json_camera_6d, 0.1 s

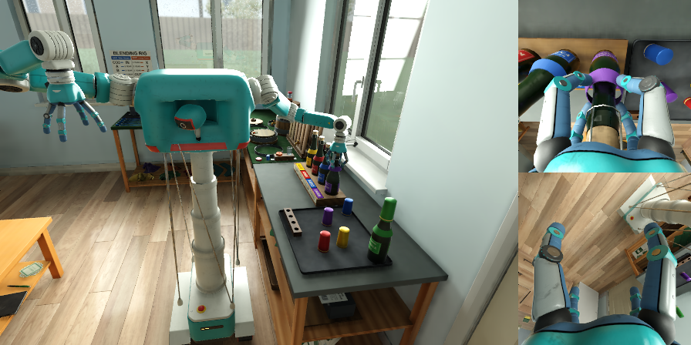R -515 -122 786, -2 90 44, 99 -5 14, 126, tips 0 -73 123, 72 0 123, 0 72 123, -72 0 123. L 390 -41 1427, -2 89 45, 81 28 -52, 51, tips 0 31 123, 32 0 123, 0 -33 123, -33 0 123. Base. Camera 793, 2 -90 -44
{"right": {"position": [-0.515, -0.122, 0.786], "rotation": [-0.149, -0.438, 0.887, 0.989, -0.050, 0.141], "gripper": 0.126, "thumb": [0.000, -0.073, 0.123], "index": [0.072, 0.000, 0.123], "middle": [0.000, 0.072, 0.123], "ring": [-0.072, 0.000, 0.123]}, "left": {"position": [0.390, -0.041, 1.427], "rotation": [0.587, -0.353, 0.728, 0.809, 0.281, -0.516], "gripper": 0.051, "thumb": [0.000, 0.031, 0.123], "index": [0.032, 0.000, 0.123], "middle": [0.000, -0.033, 0.123], "ring": [-0.033, 0.000, 0.123]}, "base": [0.000, 0.000, 0.000]}

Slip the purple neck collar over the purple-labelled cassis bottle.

{"right": {"position": [-0.515, -0.122, 0.786], "rotation": [-0.149, -0.438, 0.887, 0.989, -0.050, 0.141], "gripper": 0.126, "thumb": [0.000, -0.073, 0.123], "index": [0.072, 0.000, 0.123], "middle": [0.000, 0.072, 0.123], "ring": [-0.072, 0.000, 0.123]}, "left": {"position": [0.390, -0.041, 1.427], "rotation": [0.587, -0.354, 0.728, 0.809, 0.281, -0.516], "gripper": 0.048, "thumb": [0.000, 0.030, 0.122], "index": [0.030, -0.001, 0.123], "middle": [0.000, -0.032, 0.122], "ring": [-0.032, -0.001, 0.123]}, "base": [0.000, 0.000, 0.000]}
